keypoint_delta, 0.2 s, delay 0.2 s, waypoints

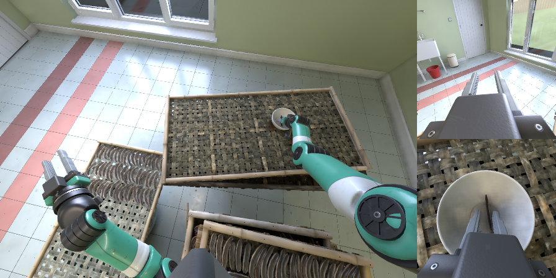R 468 784 427, 17 85 50, 95 0 -31, 24. L -444 396 92, -72 15 68, 69 0 72, 33. Base. Camera 839, 0 93 36, 100 0 0

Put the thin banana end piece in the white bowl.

R500481501499499501499499501 L500500500 B500500500
